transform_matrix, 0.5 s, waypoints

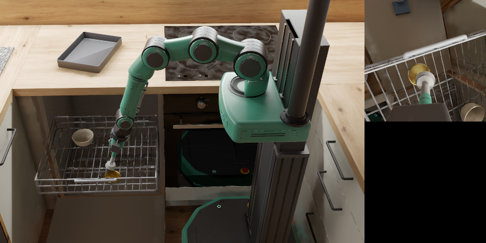R 571 -92 89, 29 -6 -96, 94 -18 29, 40. Camera 341 1232 1373, -4 -78 -62, -100 4 1
matrix: 0.192 0.938 0.289 0.571 0.981 -0.184 -0.056 -0.092 0.001 0.295 -0.956 0.089; gripper: 0.040

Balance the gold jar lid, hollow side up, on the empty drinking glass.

matrix: 0.192 0.938 0.289 0.570 0.981 -0.183 -0.058 -0.092 -0.001 0.295 -0.955 0.078
